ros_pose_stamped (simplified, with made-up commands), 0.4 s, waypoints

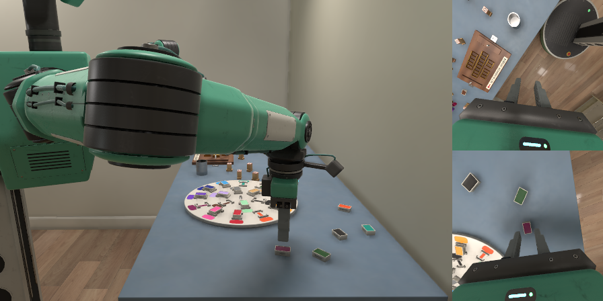R 490 -401 54, 0 0 -100, -54 -84 0, 30. L 395 297 221, -1 0 -100, -100 -8 1, 30. Base. Camera 172 -950 387, 33 91 -25, 94 -34 -1
right_pose: {position: {x: 0.4904, y: -0.4009, z: 0.0538}, orientation: {x: -0.959, y: 0.282, z: -0.001, w: 0.001}}
right_gripper: {position: 0.0295}
left_pose: {position: {x: 0.3954, y: 0.2970, z: 0.2207}, orientation: {x: 0.736, y: -0.677, z: -0.004, w: 0.005}}
left_gripper: {position: 0.0295}
base: {forward: 0.0000, left: 0.0000, turn_left: 0.000}

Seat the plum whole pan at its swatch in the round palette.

right_pose: {position: {x: 0.4904, y: -0.3989, z: 0.0180}, orientation: {x: -0.958, y: 0.286, z: 0.002, w: -0.002}}
left_pose: {position: {x: 0.3953, y: 0.2971, z: 0.2208}, orientation: {x: 0.736, y: -0.677, z: -0.004, w: 0.005}}
base: {forward: 0.0000, left: -0.0001, turn_left: 0.000}
